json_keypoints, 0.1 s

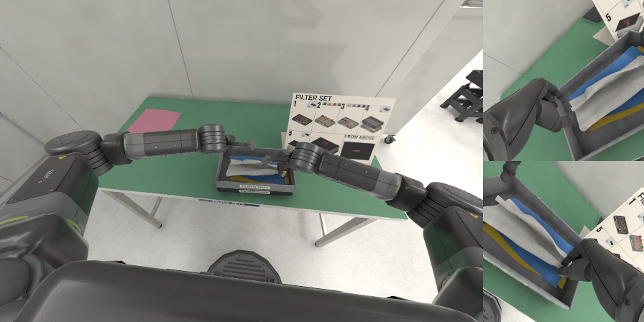R 445 -109 93, -7 -1 -100, 99 13 -7, 0, tips 15 42 126, 16 56 127, 6 45 63, -10 43 56, -22 42 51. L 470 97 135, 0 0 -100, -100 5 0, 17, tips 15 -24 124, 15 -70 125, 6 -43 74, -10 -40 66, -21 -39 60. Base. Head 6 52. Camera 69 8 633, 61 6 -79, 10 -99 0
{"right": {"points": [453.2, -107.1, 212.4, 434.7, -109.9, 93.4, 454.5, -107.3, 91.9], "thumb": [15.4, 41.8, 125.9], "index": [15.8, 56.0, 126.7], "middle": [6.4, 44.7, 63.0], "ring": [-9.9, 42.8, 55.7], "little": [-21.8, 41.7, 51.0]}, "left": {"points": [470.0, 96.5, 255.2, 451.9, 97.4, 135.1, 489.1, 95.7, 135.3], "thumb": [14.8, -24.1, 124.3], "index": [15.4, -69.5, 125.3], "middle": [6.0, -43.3, 74.1], "ring": [-9.8, -40.2, 66.0], "little": [-21.5, -38.7, 59.5]}, "base": [0.0, 0.0, 0.000], "head": [0.105, 0.906]}

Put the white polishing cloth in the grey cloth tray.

{"right": {"points": [451.7, -107.4, 229.5, 437.1, -109.8, 110.0, 457.1, -107.2, 109.2], "thumb": [17.5, 69.8, 114.4], "index": [21.1, 29.8, 115.4], "middle": [6.5, 44.7, 62.8], "ring": [-10.2, 42.6, 55.8], "little": [-21.5, 41.7, 51.0]}, "left": {"points": [469.9, 96.6, 255.4, 451.7, 97.4, 135.3, 489.1, 95.7, 135.5], "thumb": [14.6, -23.4, 124.4], "index": [15.2, -69.4, 125.3], "middle": [5.7, -43.7, 73.8], "ring": [-9.8, -40.2, 65.9], "little": [-21.0, -38.9, 59.3]}, "base": [-0.1, 0.1, 0.000], "head": [0.107, 0.905]}
